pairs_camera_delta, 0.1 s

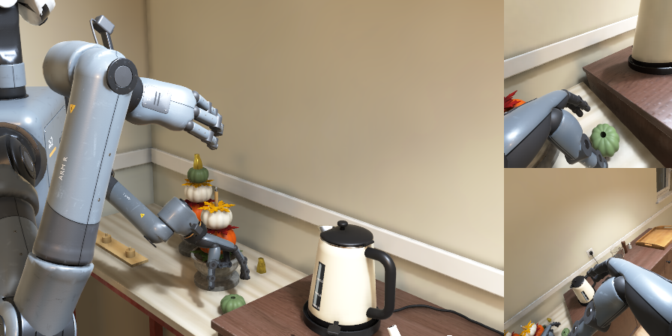R -116 -78 962, 0 26 97, 99 13 -4, 96, tips 17 -13 122, 29 106 123, 6 107 125, -18 107 121. L -62 290 1581, 18 98 0, -82 15 -55, 85, tips 17 4 124, 28 -97 125, 6 -98 125, -13 -40 67. Base. Camera 833, 1 -96 -29

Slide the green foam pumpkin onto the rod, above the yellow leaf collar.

R: position x=+0 y=+0 z=+0 thumb thumb_x=+0 thumb_y=+0 thumb_z=+0 | L: position x=+2 y=+10 z=-1 grip=+1 thumb thumb_x=+0 thumb_y=+0 thumb_z=+0 index index_x=+0 index_y=+0 index_z=+0 ring ring_x=+0 ring_y=+0 ring_z=+0 | base forward=+0 left=+0 turn_left=+0.0
